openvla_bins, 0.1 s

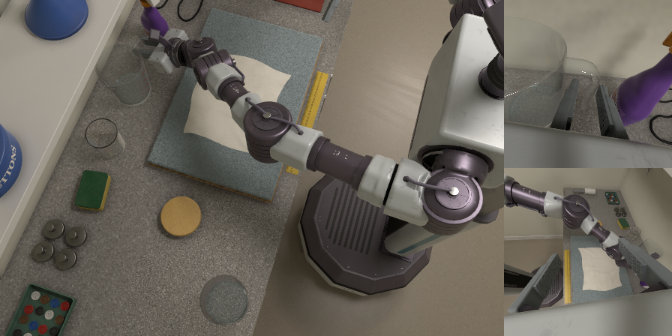R 95 -319 883, -40 85 35, -92 -34 -21, 104. L -301 -323 1212, -82 -25 51, 45 -83 33, 30. Camera 2045, 0 -31 -95

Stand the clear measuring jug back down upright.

128 128 128 128 128 128 255 128 128 128 128 128 128 74
